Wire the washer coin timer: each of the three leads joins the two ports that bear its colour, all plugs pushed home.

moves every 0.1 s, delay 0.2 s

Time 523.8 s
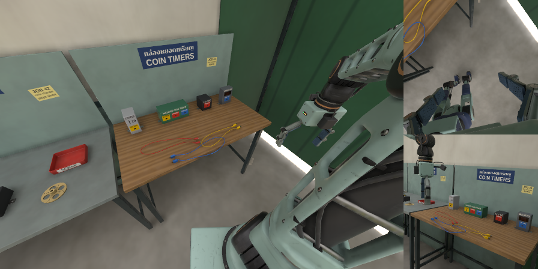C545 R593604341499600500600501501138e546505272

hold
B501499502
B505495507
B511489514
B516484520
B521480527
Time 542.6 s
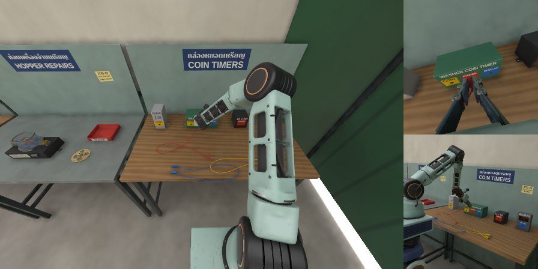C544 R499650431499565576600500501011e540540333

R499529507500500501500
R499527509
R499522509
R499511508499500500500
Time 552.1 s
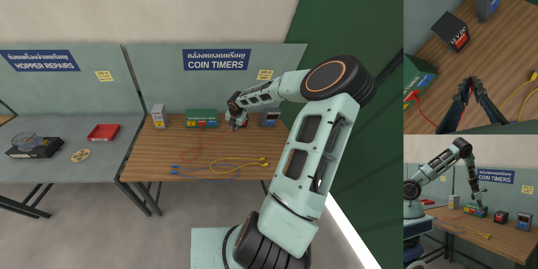C545 R552646412516591539586506449011e566533317

R530503527516479493500e519510496
R526505524515481494500e533522495
R524505523515483494500e549537491
R522502521514486494500
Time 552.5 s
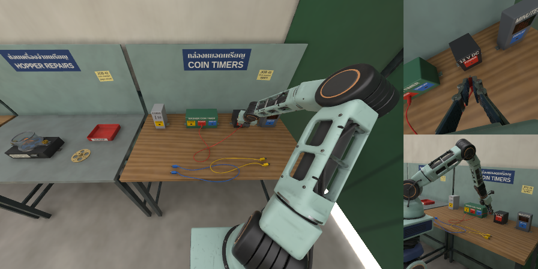C545 R566647424507577563598506482011e575536314

R516501516510490496500
R508501509506495498500
R504501504
hold
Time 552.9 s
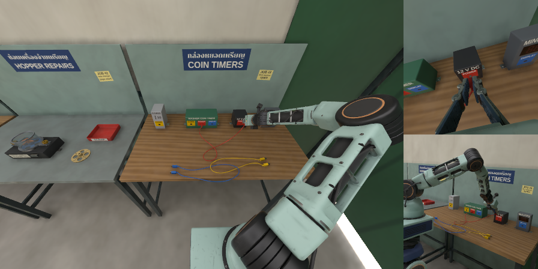C545 R574649432499566575600500501011e592550310

hold
hold
hold
R499507502
R498516504
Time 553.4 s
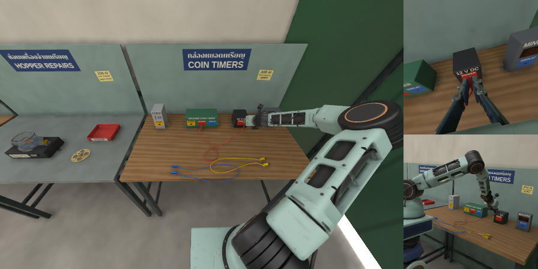C545 R574649432499565576600500502011e595553309

R497525507500500501500
R497529509
R498526510
R498521510
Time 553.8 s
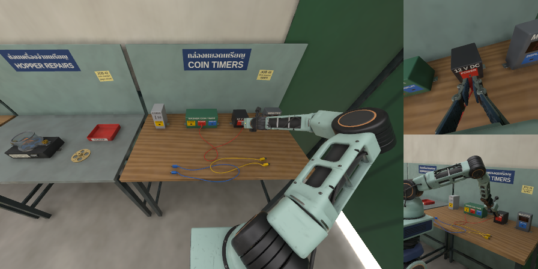C545 R573656434498565576600501502011e597559312

R498512509
R499504508
R500499507
R499499507e492496507
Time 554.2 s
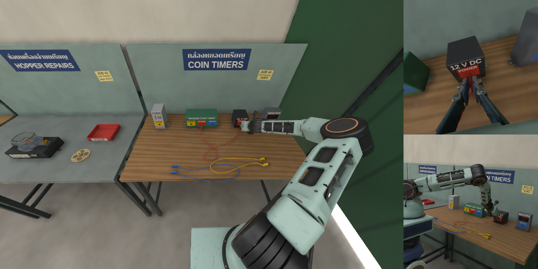C545 R573664439498565576600501502011e597569316

R500500507
R500500507
R500500507
R500500506
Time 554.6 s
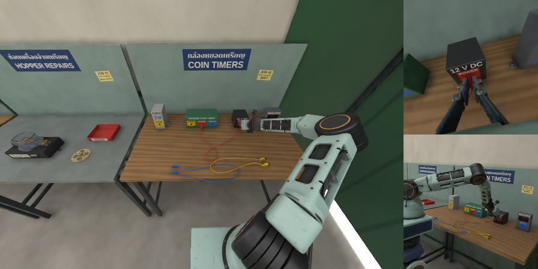C544 R573664441498565576600501502011e595567319

hold
hold
R500500509
R500500512
R500499512
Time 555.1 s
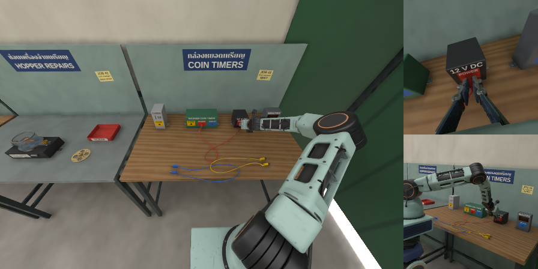C544 R573664442498565576600501501011e594567320

hold
hold
hold
R500500509
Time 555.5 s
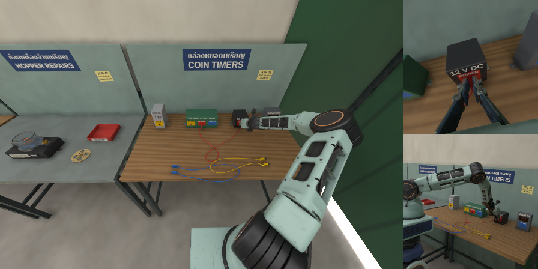C544 R573664443498566575600501502011e592566322

R500500510
R500500508
R500500505
R500500502
R499500499
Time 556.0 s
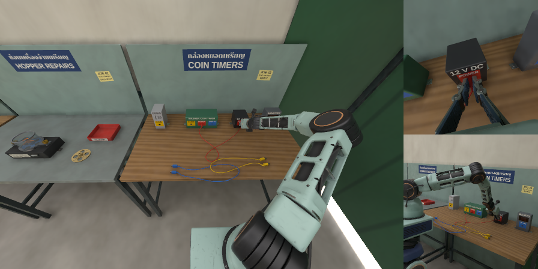C544 R573664443498566575600501502011e592566322

R499500499
hold
hold
R499500499500499501516
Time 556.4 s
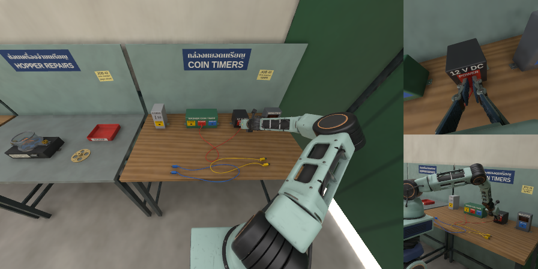C545 R572664442499565576600501501011e594568320

hold
hold
hold
hold
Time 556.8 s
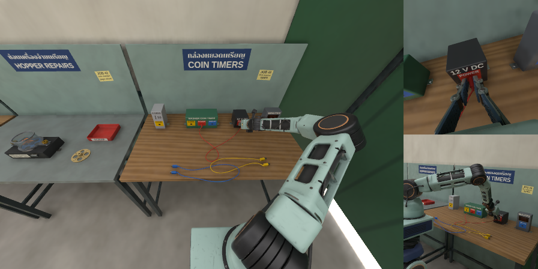C545 R572664442497565576600501502027e594568319

hold
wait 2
R501494495
R501488488500501500500
R502480479499503500500
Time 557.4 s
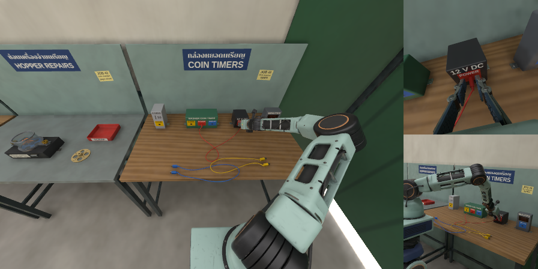C545 R572664442497565576600502502027e594568319

R502477470497505501500
R505478461493512502500e488453483
R509483453489521503500e476446487
R510486447488526504500e470448488
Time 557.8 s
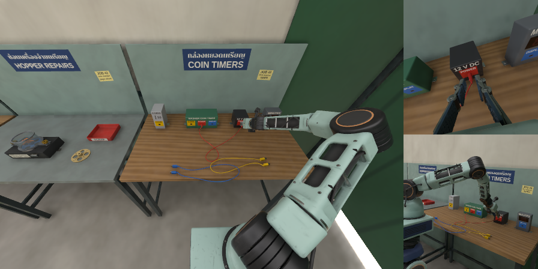C545 R573655431502567574600502496027e596559313

R511488445488528504500e470455487
R513492445490531502500
R512497447493532500500
R512503452496532497500
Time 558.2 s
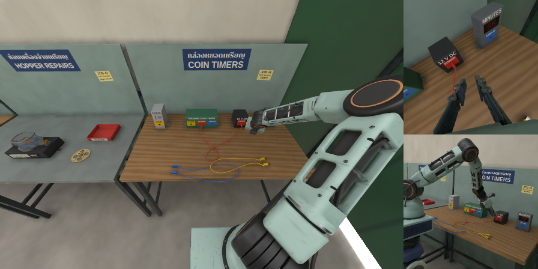C544 R579649406527579555588503452027e583535306

R513507457500532495500
R513512460503532492500
R512513465504530490500
R510515469505528490500
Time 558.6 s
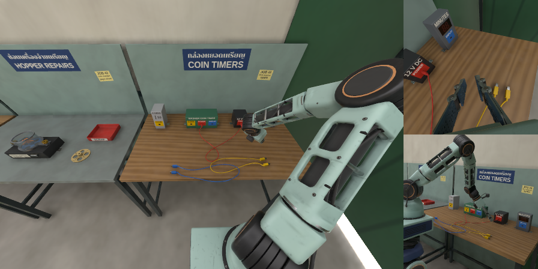C545 R584650388550578538561499421027e578532307

R509514475505525491500e493524529
R507511482504518493500
R504507489503511495500
R501503494501505497500
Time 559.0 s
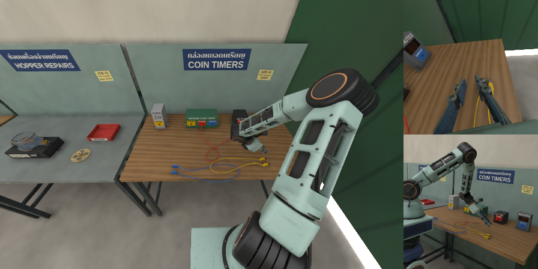C545 R588656376571567519527499404027e574539318

R500501498
hold
hold
R500509499500502500500
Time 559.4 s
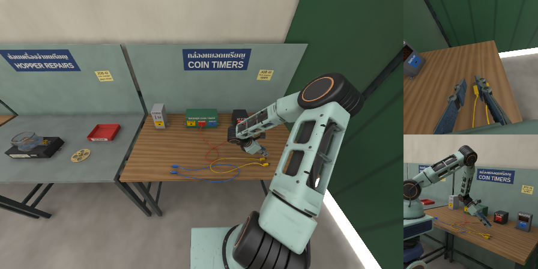C545 R589657373575564515520500402027e572543322

R500518499500503501500
R499530499500503501500
R499535498500503501500e504530517
R500529498500502500500
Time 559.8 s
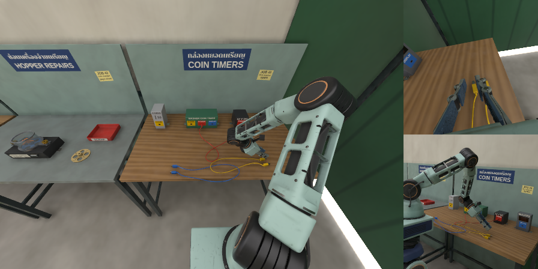C545 R589665373575565512517500401027e573549326

R500518499500501500500
R499508500
R500502500
hold
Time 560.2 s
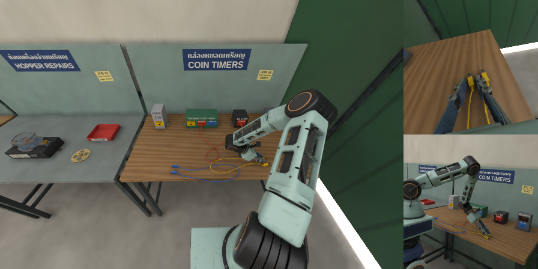C545 R589674372576565511514500401027e574556330

hold
R500501500500500501490
R500500500500500501490
R500500500500500500490
R500500501500500500480
hold
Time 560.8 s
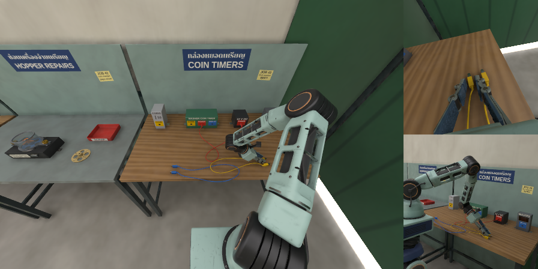C544 R589674372575565510514500401020e573556330

hold
R500492500
R500482500
R498466500500499499500
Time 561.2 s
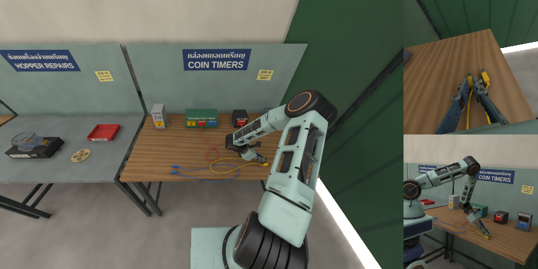C545 R589674373575565510514500401013e573556330

R494454501498497498500e494467482
R482450504496493496500e487468484
R470455508493488494500e478474492
R455465512490482490500e468484505
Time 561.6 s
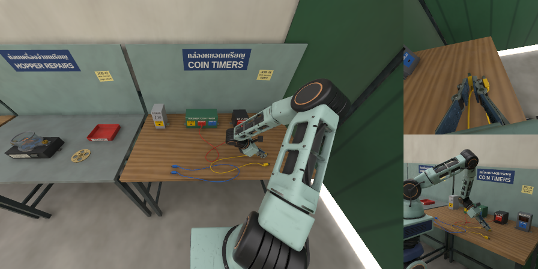C545 R587660373575564512517499401012e572546325

R444474515488478488500e463494513
R439481517487475486500e461500516
R439484518486475486500e461503516
R438488520486476485500e460508517
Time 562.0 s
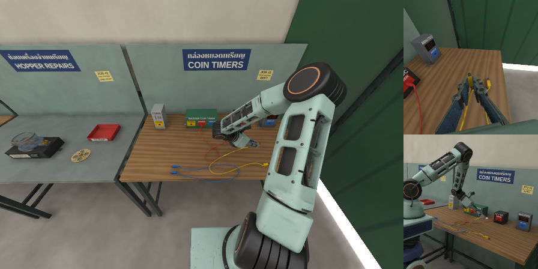C545 R569644378579557524540482410012e560538325

R438493523486477484500e458514519
R438498525486479483500e456520520
R439502528486481482500e453525519
R441506530487482481500e452530517
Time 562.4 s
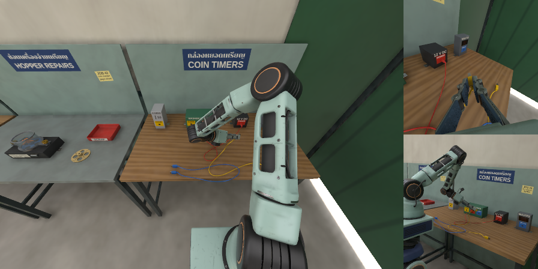C545 R543639386578546542561453436012e542541333

R441508531488483480500e450532513
R442510531488484480500e446532507
R442512532488484479500e441531500
R444514533488485479500
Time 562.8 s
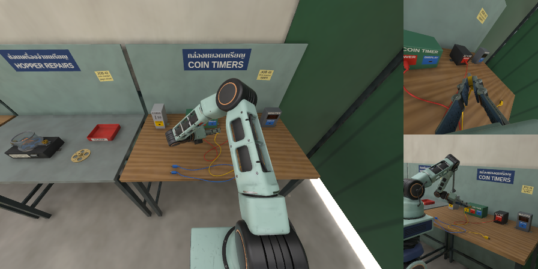C545 R513641401577532555555423468012e514558341

R443515535488485478500
R446516535489486478500
R447517535490486479500
R453517531492488481500
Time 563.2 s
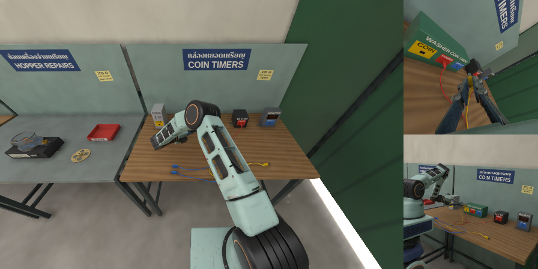C545 R492646413573520565534406491012e496570339

R462514526493490484500
R474510519495492489500
R485506513497495494500
R494503507
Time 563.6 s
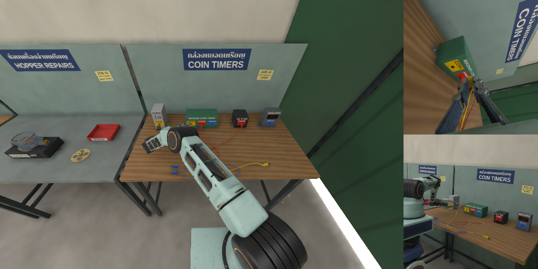C545 R471653426567509574506400507012e481592334

R499501503500499499500
R501500501500499500500
Re503499503
hold
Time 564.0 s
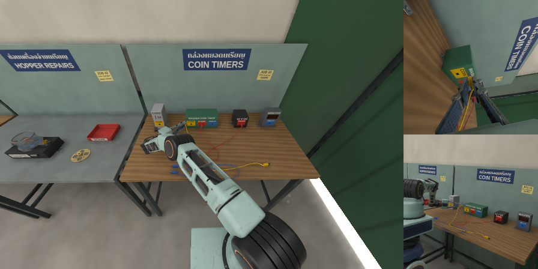C545 R467655429564507577500400509012e478597332

hold
hold
R504507502
R509514504
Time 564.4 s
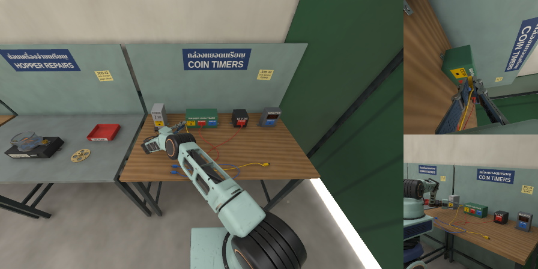C545 R467655429563507577500400510012e479597333

R514521506
R515524508
R514522510499500500500
R510515511
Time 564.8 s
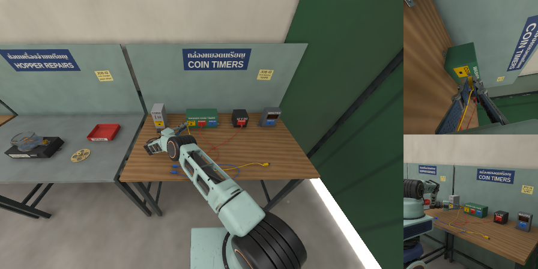C545 R470660431563507577500400509012e480600333

R505507509
R502503507
R500501507501499500500
R500501507502499500500
